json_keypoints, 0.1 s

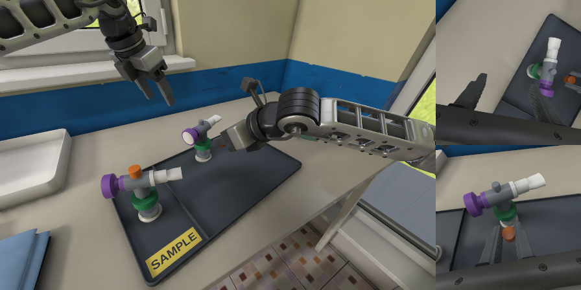R 487 -130 860, 66 41 -63, 53 -85 0, 20. L 588 9 950, 24 -27 -93, -75 -66 0, 68. Base. Head -15 36. Camera 125 -22 1117, 78 -21 -59, -26 -97 0
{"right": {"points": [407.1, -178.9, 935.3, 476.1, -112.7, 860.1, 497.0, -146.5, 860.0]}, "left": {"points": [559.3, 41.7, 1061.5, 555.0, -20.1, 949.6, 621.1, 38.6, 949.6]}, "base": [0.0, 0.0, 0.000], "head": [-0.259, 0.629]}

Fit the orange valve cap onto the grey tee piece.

{"right": {"points": [414.4, -175.9, 979.3, 487.6, -116.8, 904.1, 498.4, -133.6, 904.0]}, "left": {"points": [559.4, 41.8, 1061.3, 555.0, -20.0, 949.4, 621.2, 38.7, 949.3]}, "base": [-0.2, 0.0, 0.000]}
